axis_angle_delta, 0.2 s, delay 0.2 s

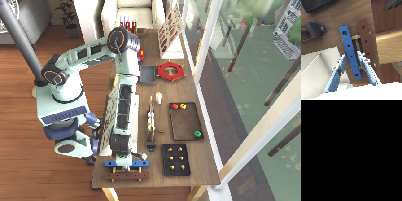R 197 -380 37, 4 13 -99, -37 -92 -14, 42. Base. Camera 140 -758 921, 27 60 -75, 92 -39 2

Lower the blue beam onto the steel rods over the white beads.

position: 0.0 0.0 0.0; gripper: 1.6
